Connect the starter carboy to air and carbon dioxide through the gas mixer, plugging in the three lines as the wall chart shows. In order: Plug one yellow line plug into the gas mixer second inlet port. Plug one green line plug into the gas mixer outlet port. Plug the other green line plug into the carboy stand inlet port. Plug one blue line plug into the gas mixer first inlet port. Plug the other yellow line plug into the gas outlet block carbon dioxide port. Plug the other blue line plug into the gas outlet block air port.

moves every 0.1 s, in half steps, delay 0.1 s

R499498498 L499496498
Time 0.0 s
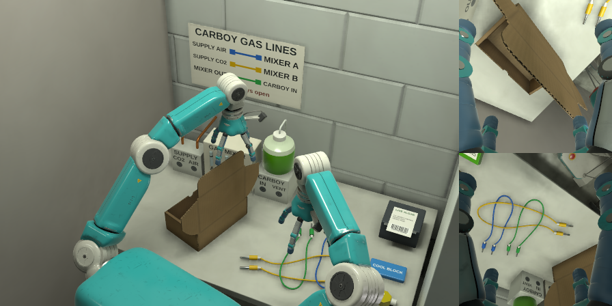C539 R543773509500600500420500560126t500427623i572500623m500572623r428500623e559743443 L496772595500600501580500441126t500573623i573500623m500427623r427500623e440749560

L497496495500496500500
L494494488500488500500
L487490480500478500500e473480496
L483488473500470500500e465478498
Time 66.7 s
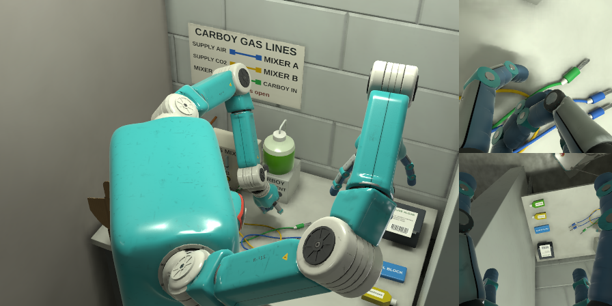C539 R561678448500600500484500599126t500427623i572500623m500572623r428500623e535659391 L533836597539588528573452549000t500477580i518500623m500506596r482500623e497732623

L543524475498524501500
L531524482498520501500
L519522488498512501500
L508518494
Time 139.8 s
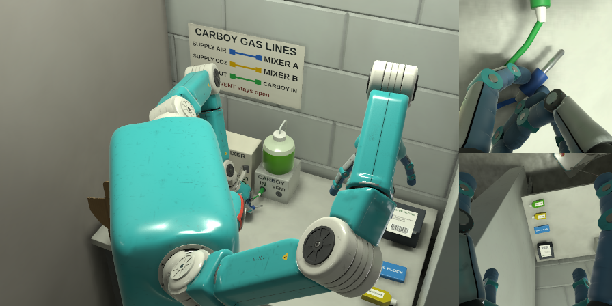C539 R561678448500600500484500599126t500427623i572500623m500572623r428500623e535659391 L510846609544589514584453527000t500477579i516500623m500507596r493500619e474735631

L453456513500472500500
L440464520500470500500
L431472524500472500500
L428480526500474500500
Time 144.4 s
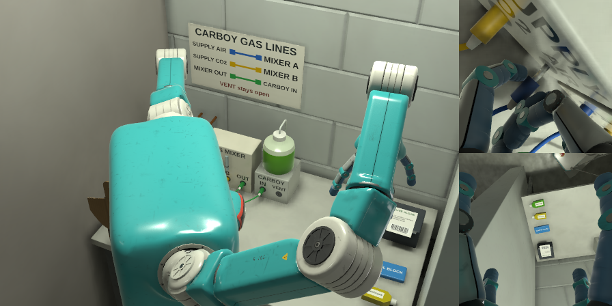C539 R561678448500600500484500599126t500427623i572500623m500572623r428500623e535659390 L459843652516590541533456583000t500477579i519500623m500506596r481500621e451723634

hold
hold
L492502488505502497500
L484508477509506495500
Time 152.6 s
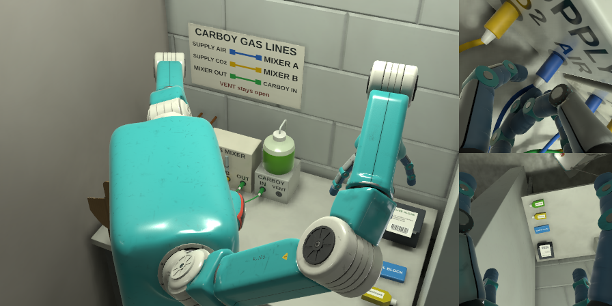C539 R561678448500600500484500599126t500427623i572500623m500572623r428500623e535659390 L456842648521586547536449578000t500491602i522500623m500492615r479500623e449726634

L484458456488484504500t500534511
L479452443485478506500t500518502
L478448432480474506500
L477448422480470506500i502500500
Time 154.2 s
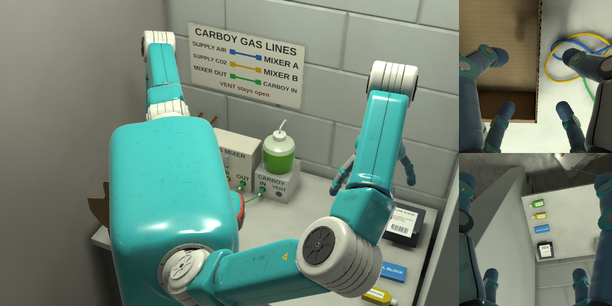C539 R561678448500600500484500599126t500427623i572500623m500572623r428500623e535659390 L439822593500600500466500594069t500542623i541500623m500459623r459500623e443707632

hold
hold
hold
L498512505500502500500
L499528507
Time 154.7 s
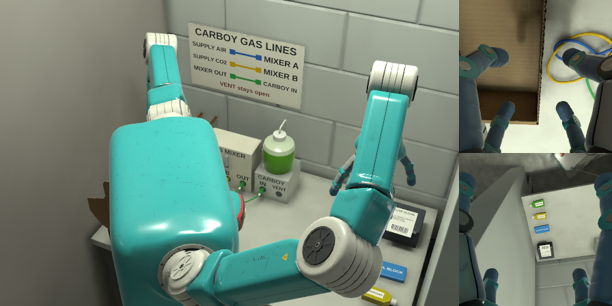C539 R561678448500600500484500599126t500427623i572500623m500572623r428500623e535659391 L440823593500600499466501594069t500542623i541500623m500459623r459500623e444709633

L499542507502502499500
L499552507
L501552506500502500500
L500544504
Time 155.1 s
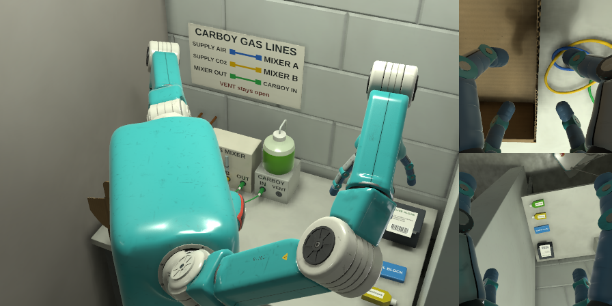C539 R561678448500600500484500599126t500427623i572500623m500572623r428500623e535659391 L440833594500600500467500594069t500542623i541500623m500459623r459500623e446721634

L499534503
L497522499
L499510498
L500502500
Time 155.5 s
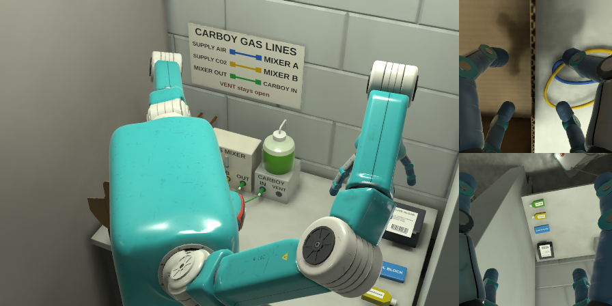C539 R561678448500600500484500599126t500427623i572500623m500572623r428500623e535659391 L439840595500600500468500595069t500542623i541500623m500459623r459500623e447726633

hold
hold
Lt500492501i490500501m500510500r509500500
Lt500485503i492500503m500508503r508500503
Lt500483502i488500500m500513500r513500500
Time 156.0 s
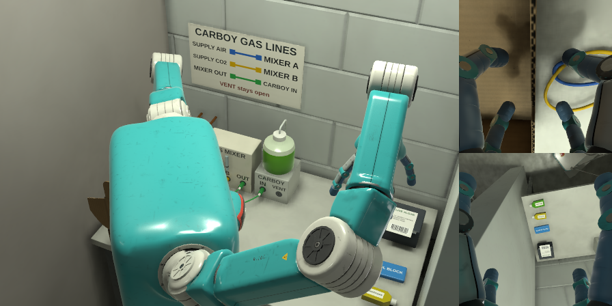C539 R561678448500600500484500599126t500427623i572500623m500572623r428500623e535659391 L440841595500600500468500595066t500540623i540500623m500460624r460500624e447726633

Lt500481499i486500499m500514499r514500499
Lt500478495i485500497m500516497r516500497
Lt500478493i486500497m500514497r514500497
Lt500479492i487500497m500514497r514500497
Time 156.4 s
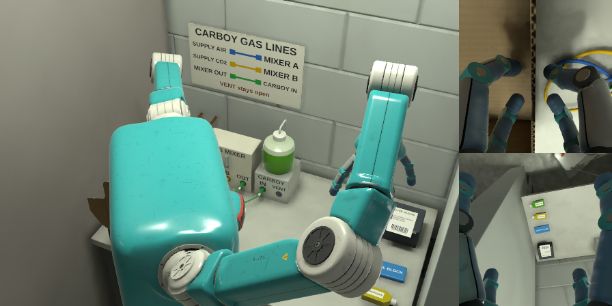C539 R561678448500600500484500599126t500427623i572500623m500572623r428500623e535659391 L440841595500600500468500595026t500516623i524500623m500476624r476500624e447726633

Lt500486494i487500497m500513496r513500496
Lt500486492i488500496m500513495r513500495
Lt500483490i487500495m500514494r513500495
Lt500481487r513500494
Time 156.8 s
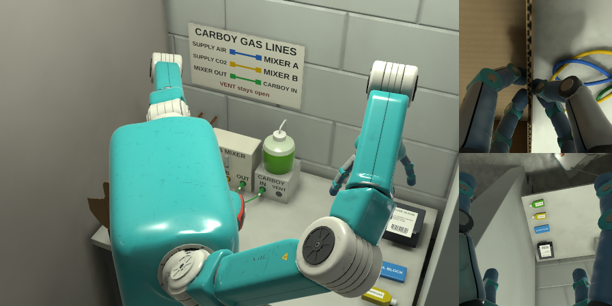C539 R561678448500600500484500599126t500427623i572500623m500572623r428500623e535659391 L440841595500600500468500595003t500501619i515500622m500485623r490500620e447726633

Lt500479485r513500493
L502498499t500478482m500514493r513500493
L506498495503500501500i487500494
L515498490
L525500487500496500500
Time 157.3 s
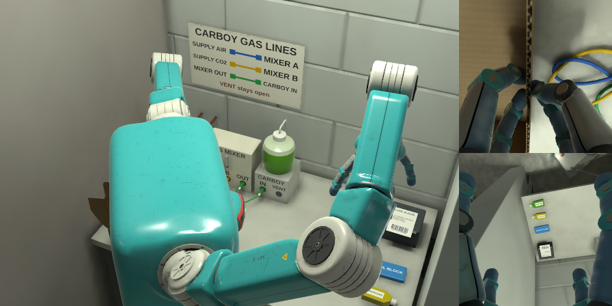C539 R561678448500600500484500599126t500427623i572500623m500572623r428500623e535659391 L440840595500600500468500595002t500499620i515500623m500483623r491500621e447727633

L534500487500492500500
L543500487502486499500
L547502487502480499500
L542502490500474500500m500516492
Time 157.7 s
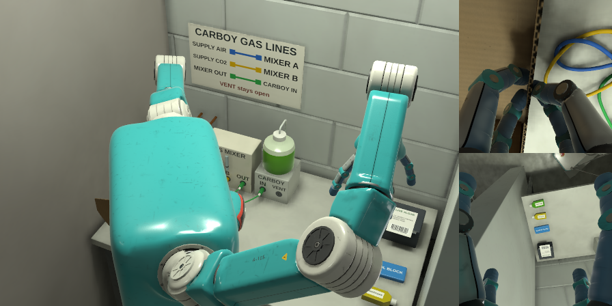C539 R561678448500600500484500599126t500427623i572500623m500572623r428500623e535659391 L447841592500600501462499593003t500499620i514500623m500482624r491500621e450728633

L531500495500470500500
L525500501502468499500
L520502503502466499500m500517492e510502502
L513502504502466499500
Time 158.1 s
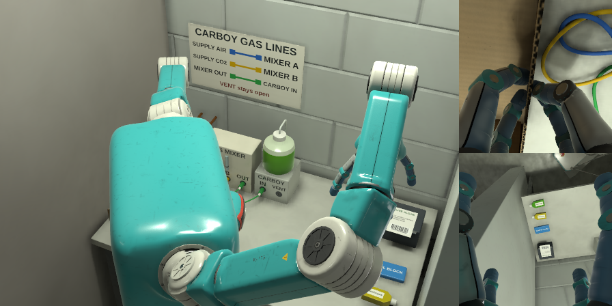C539 R561678448500600500484500599126t500427623i572500623m500572623r428500623e535659391 L455841590500600500444500583003t500498620i514500623m500482623r491500621e452729633

L512500505503468501500
L508500507501468502500
L506502508500468500500
L505502509502470499500
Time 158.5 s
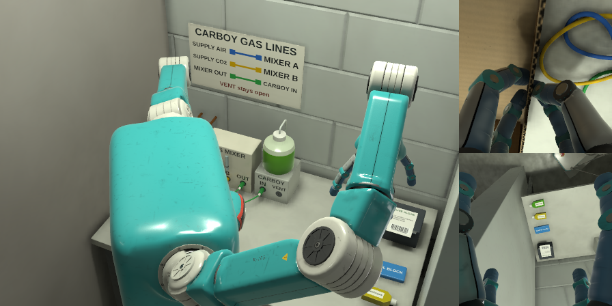C539 R561678448500600500484500599126t500427623i572500623m500572623r428500623e535659391 L458841591500600500426500567003t500498620i514500623m500482624r491500621e453729633

L503502510503470501500
L504502512503468501500
L502502512502466499500
L503502514500466500500
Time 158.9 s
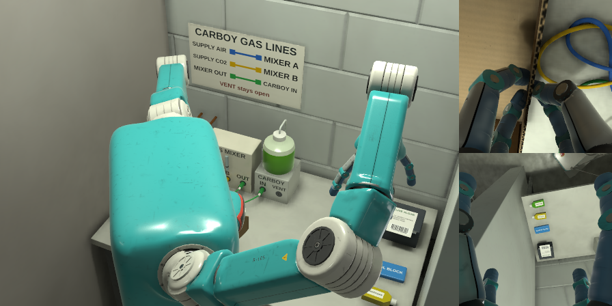C539 R561678448500600500484500599126t500427623i572500623m500572623r428500623e535659391 L459841592500600500413500550003t500498620i514500623m500482624r491500621e452728633

L502502517501466502500
L501502520503468501500
L503502523503468501500
L504502534501468502500
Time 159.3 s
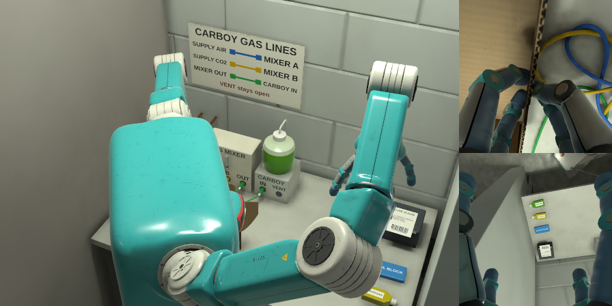C539 R561678448500600500484500599126t500427623i572500623m500572623r428500623e535659391 L460841595500600500404500528003t500498620i514500623m500482624r491500621e450727633

L504502543501470502500
L505502545503476501500
L504502543502484499500
L503502537
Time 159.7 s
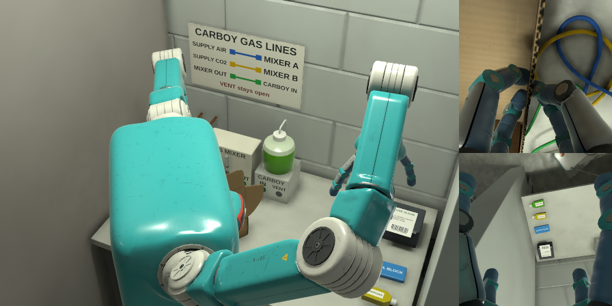C539 R561678448500600500484500599126t500427623i572500623m500572623r428500623e535659391 L461840603500600500400500507003t500498620i514500623m500482623r491500621e449722634

L501502529
L499502516
hold
hold
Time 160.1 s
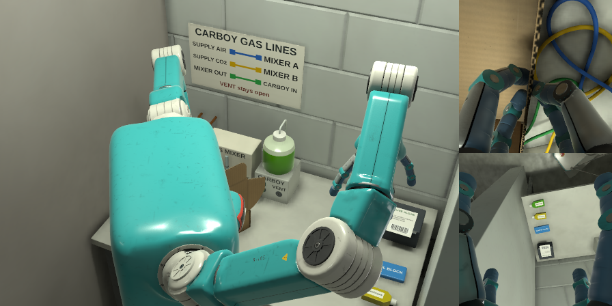C539 R561678448500600500484500599126t500427623i572500623m500572623r428500623e535659391 L462840607501600500400501505003t500498620i514500623m500482623r491500621e449721634

L490504512502492504500
L487504518502488504500
L484504517504488503500
L486506512504490503500
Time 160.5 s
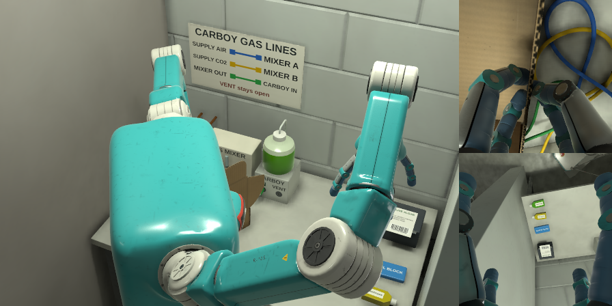C539 R561678448500600500484500599126t500427623i572500623m500572623r428500623e535659391 L461840608500600500400500501003t500498620i514500623m500482624r491500621e449721634

L487506509
hold
L490504507501498502500
hold
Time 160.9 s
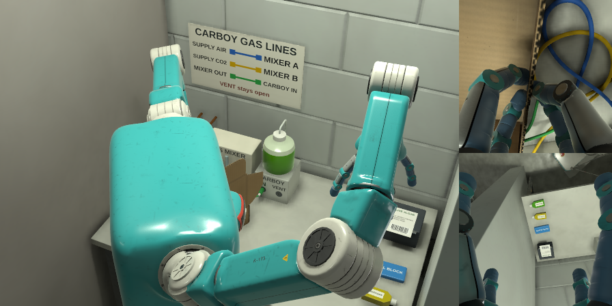C539 R561678448499600500484500599126t500427623i572500623m500572623r428500623e535659391 L460840609500600500400500497003t500498620i514500623m500482624r491500621e448720634

hold
Lt500491492i504500500m500500499r495500502
Lt500511500i508500499m500492499r491500500
Li508500499
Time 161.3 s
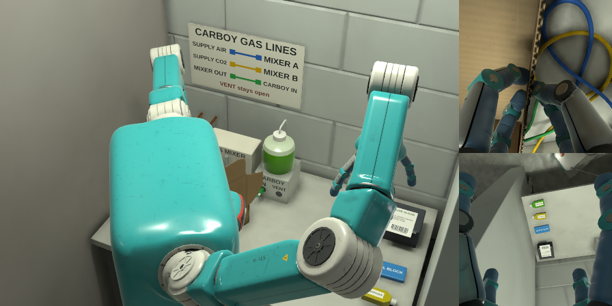C539 R561678448499600500484500599126t500427623i572500623m500572623r428500623e535659391 L460841609500600500400500497004t500498619i516500623m500480623r489500622e448720634

Lt500512500i508500498m500492498r491500500
Lt500513499i511500500m500490499r488500501
Lt500517502i510500501m500488500r487500502
Lt500512503i506500501m500487502r489500501
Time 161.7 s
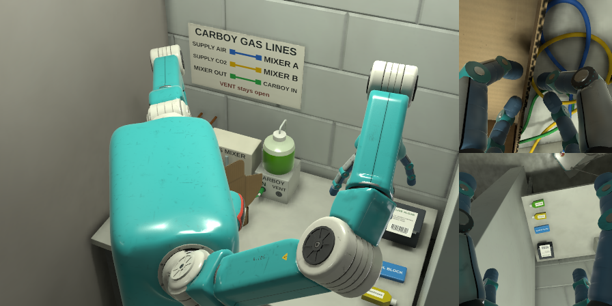C539 R561678448500600500484500599126t500427623i572500623m500572623r428500623e535659391 L459841610499600501400499497031t500514618i527500621m500470622r478500622e448721634

Lt500506503i502500501m500497502r493500501
Lt500501502m500504502
L500498500m500508501
Lm500512500
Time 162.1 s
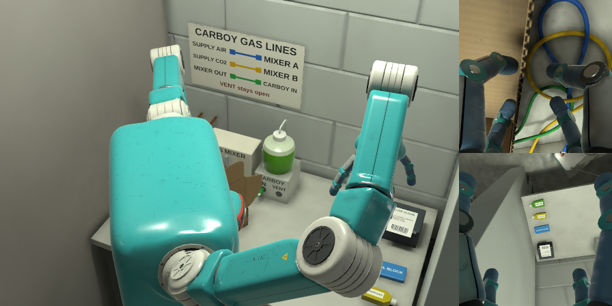C539 R561678448500600500484500599126t500427623i572500623m500572623r428500623e535659391 L459841610499600501400499497046t500523622i530500623m500464624r469500623e448721634

Lm500514498
Lm500515497
Lm500512497
Lm500505498
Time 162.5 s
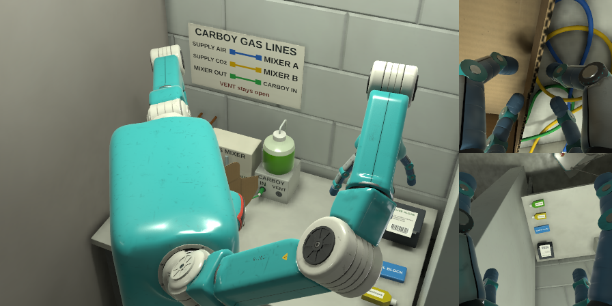C539 R561678448500600500484500599126t500427623i572500623m500572623r428500623e535659391 L460841610499600501400499497033t500523623i530500623m500477623r469500623e448721634

Lm500496499
Lm500488500
L500494500m500487501
L500484500m500488502
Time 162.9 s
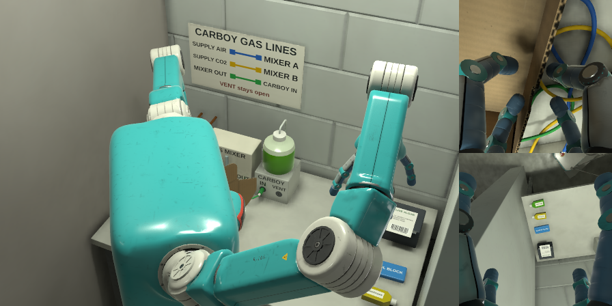C539 R561678448500600500484500599126t500427623i572500623m500572623r428500623e535659391 L459841610499600501400499497037t500523623i530500623m500473622r469500623e448721634

L500468500t500502500m500497501
L500452500t500503500m500501501
L499438498m500503500
L497426499m500505500
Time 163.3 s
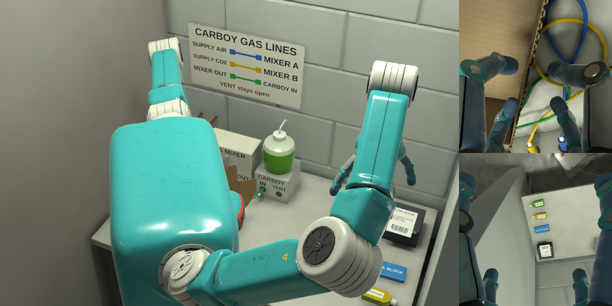C539 R561678448500600500484500599126t500427623i572500623m500572623r428500623e535659391 L460833610499600501400499497045t500525623i530500623m500467624r469500623e447715634

L498420501t500502500i501500500
L500418500t500504501m500501500
L500424500
L499436498t500503500m500498499
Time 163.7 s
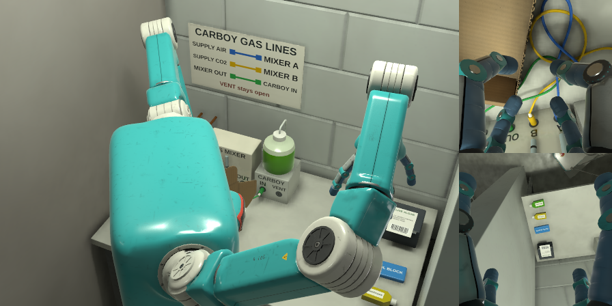C539 R561678448500600500484500599126t500427623i572500623m500572623r428500623e535659391 L459814610499600501400499497045t500529623i531500623m500470624r469500623e444693629

L500448500t500502500
L500462500
L498474501t500501500m500499500
hold
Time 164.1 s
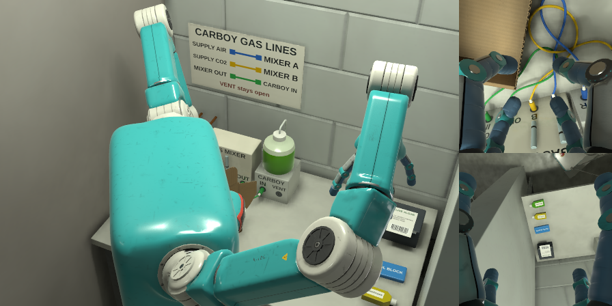C539 R561678448500600500484500599126t500427623i572500623m500572623r428500623e535659391 L459806610499600501400499496048t500531623i531500623m500469623r469500623e442685626

L500496500
hold
hold
hold
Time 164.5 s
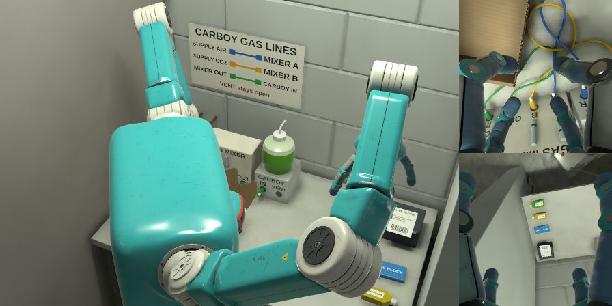C539 R561678448500600500484500599126t500427623i572500623m500572623r428500623e535659391 L460806610499600501400499497049t500531623i531500623m500469623r469500623e442684625

L496510493500506500500
L494524488500512500500
L493540481499512498500
L491554478499512498500
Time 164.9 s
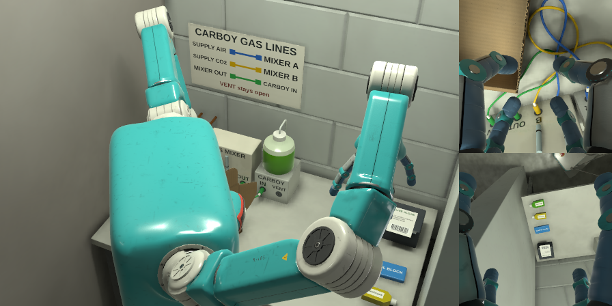C539 R561678448500600500484500599126t500427623i572500623m500572623r428500623e535659391 L459810608499600501400499502049t500531623i531500623m500469623r469500623e442687627

L491566478500512500500
L491576478500512500500
L494576480500510500500
L495572487500508500500e517582511
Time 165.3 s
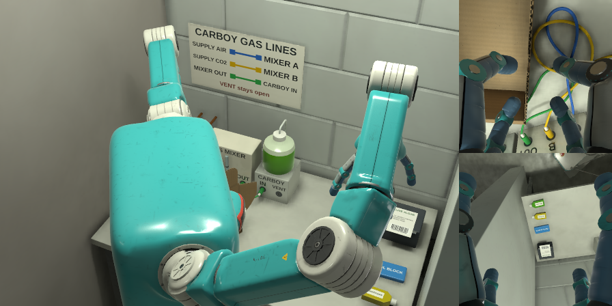C539 R561678448500600500484500599126t500427623i572500623m500572623r428500623e535659391 L457825603500600500401500511049t500531623i531500623m500469623r469500623e445704632

L496560493500506500500e517566507
L497548495e514554502
L498534496500502500500
L499524498
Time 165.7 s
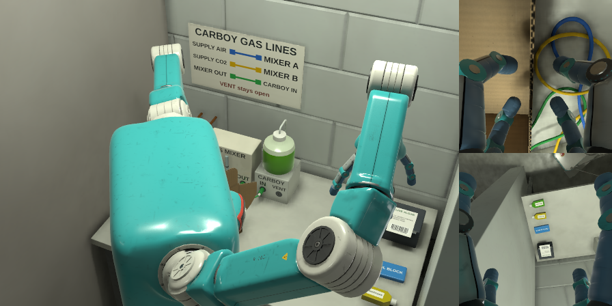C539 R561678448500600500484500599126t500427623i572500623m500572623r428500623e535659391 L457838602500600500401500515049t500531623i531500623m500469623r469500623e448719634

L500510500
L500502500
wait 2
Lt500492500i490500500m500509500r509500500
Lt500487502i492500502m500508502r508500502
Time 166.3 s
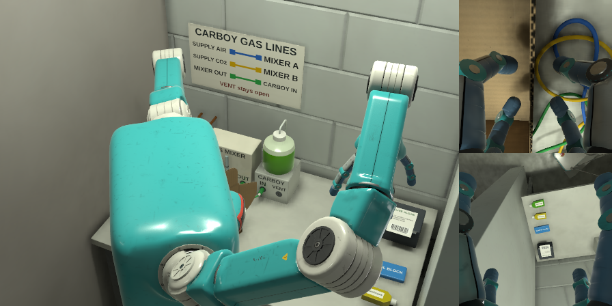C539 R561678448500600500484500599126t500427623i572500623m500572623r428500623e535659391 L457841602500600500401500515049t500531623i531500623m500469623r469500623e449723634

Lt500482499i489500500m500512499r512500499
Lt500480496i487500497m500513497r514500497
Lt500478492i486500496m500515496r515500495
Lt500483493i486500496m500513496r514500495
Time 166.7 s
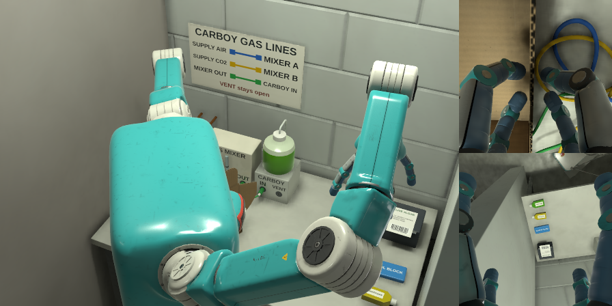C539 R561678448500600500484500599126t500427623i572500623m500572623r428500623e535659391 L457840602500600500401500515019t500512623i520500623m500480623r481500623e449723634

Lt500488494i487500496m500513496r513500495
Lt500484490i486500494m500514494r513500495
Lt500480486r513500494
Lt500479485r513500493
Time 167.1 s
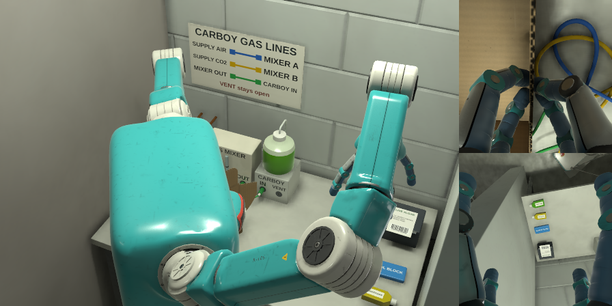C539 R561678448500600500484500599126t500427623i572500623m500572623r428500623e535659391 L457840602500600500401500515002t500502621i513500622m500486623r492500621e449723634

Lm499513493
Li487501493m499513493
L500498500500498500500i487501493m499513493
L504500500500492500500
L509502500500484500500
L506502499500476500500
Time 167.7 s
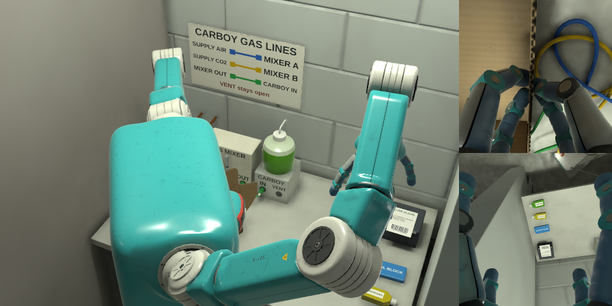C539 R561678448500600500484500599126t500427623i572500623m500572623r428500623e535659391 L457840602500600500401500513002t500502621i512500622m500486623r492500621e449723634

L501502497500472500500
L498502496500470500500
L498502496501470502500m500516492
L496502497501470502500
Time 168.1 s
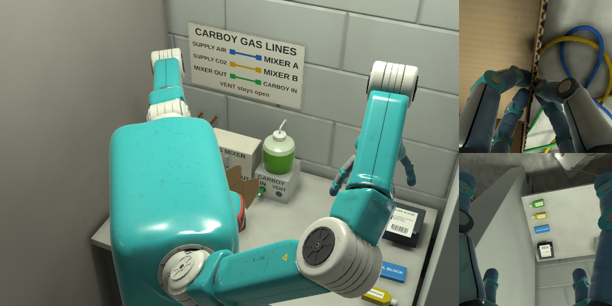C539 R561678448500600500484500599126t500427623i572500623m500572623r428500623e535659391 L458840601500600500400500491004t500501621i512500622m500484623r492500621e448723634

L495502498500468500500
L494502501500468500500i489500494
L496502505501470502500i488500494
L498502513501476502500
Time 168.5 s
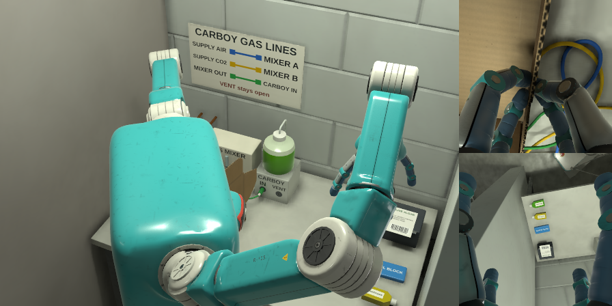C539 R561678448499600500484500599126t500427623i572500623m500572623r428500623e535659391 L457840600501600500404501472004t500501621i512500622m500484623r492500621e446724633

L500502518501482502500
L500502513
L499502507
hold
